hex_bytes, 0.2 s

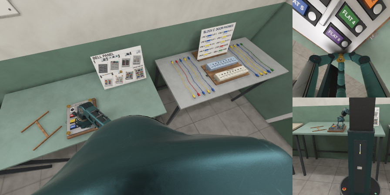R -404 797 194, 0 100 0, 86 0 50, 17, tips 0 -18 151, 13 7 151, -15 9 152. Base. Head -17 62. Camera 1706, 0 88 47, 100 0 0

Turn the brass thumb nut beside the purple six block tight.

800800800800800800E268007A284785F83986C79C83E87C800800800800800
